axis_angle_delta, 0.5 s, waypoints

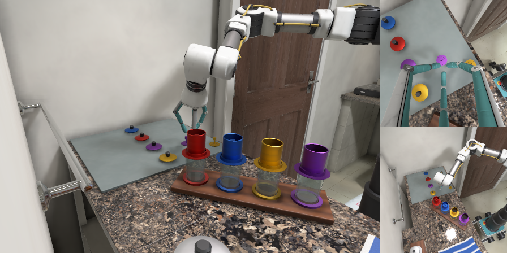R 565 -471 980, -19 -40 -90, -55 80 -24, 20, tips 0 -16 199, 14 8 199, -14 9 199. Base. Camera 1043 194 1310, -55 -76 -35, -81 58 1

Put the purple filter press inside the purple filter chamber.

position: -0.7 -3.3 -0.2; rotation: 0.80 -0.48 -0.37 28.3; gripper: 2.0; thumb: 0.0 0.0 0.0; index: 0.0 -0.1 0.0; middle: 0.0 0.1 0.0
base: 0.0 0.0 0.0
